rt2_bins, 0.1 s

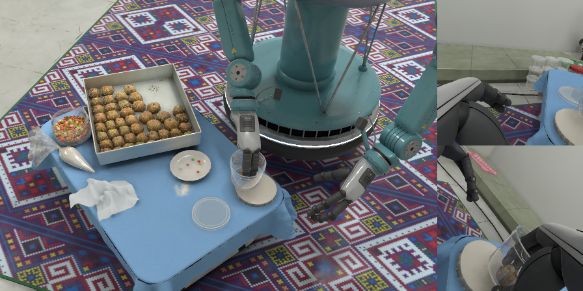R 406 -74 49, 16 4 -99, 94 29 17, 30, tips 15 24 124, 21 70 125, 4 70 125. L 428 92 37, 3 -75 -66, -100 -4 0, 95, tips 15 8 124, 21 -102 125, 4 -102 126. Camera 1102 39 851, -67 -18 -72, -28 96 2

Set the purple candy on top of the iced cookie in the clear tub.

0 130 127 129 127 131 117 213 128 128 128 128 128 128 128 128 128 128 128 128 128 128 128 2 128 128 128 128 128 128 128 128 128
